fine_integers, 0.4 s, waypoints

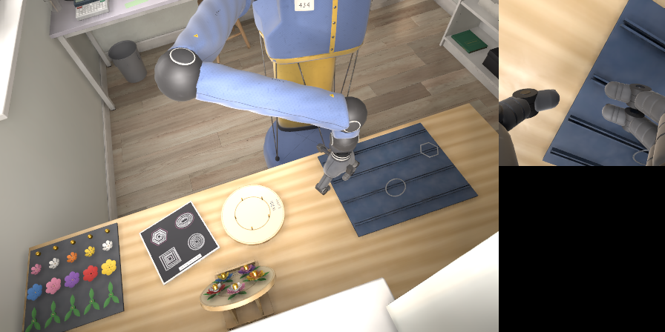R 665 -21 836, -1 -1 -100, -59 81 0, 53, tips 0 -38 162, 15 37 164, -15 37 164. Base. Camera 1193 -225 1848, -53 -7 -84, 7 99 -13
66452,-2149,83632,9759,-29736,30,5269,0,-3849,16228,1517,3657,16403,-1517,3685,16364,0,0,0

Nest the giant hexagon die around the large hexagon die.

61962,12090,83467,10256,-29635,-8,5243,0,-3855,16225,1517,3590,16414,-1517,3694,16372,1,-3,-1
